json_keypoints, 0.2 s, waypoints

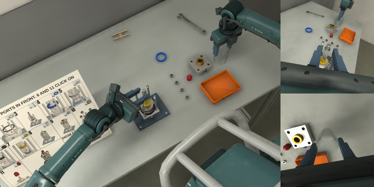R 545 -392 78, 1 1 -100, 1 -100 -1, 56. L 486 4 171, 30 -82 -48, -94 -34 -1, 28. Base. Camera 43 138 1019, 46 -14 -88, -47 -88 -11
{"right": {"points": [543.8, -393.2, 197.8, 544.7, -354.3, 78.1, 545.4, -430.3, 77.6]}, "left": {"points": [449.5, 102.8, 228.4, 463.4, -4.5, 171.0, 508.7, 12.1, 171.3]}, "base": [0.0, 0.0, 0.000]}

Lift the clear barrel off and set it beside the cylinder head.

{"right": {"points": [544.1, -393.3, 197.3, 545.0, -359.3, 77.6, 545.5, -425.4, 77.1]}, "left": {"points": [452.0, 91.8, 218.4, 466.8, -15.4, 161.0, 512.0, 1.7, 161.3]}, "base": [0.0, 0.1, 0.000]}
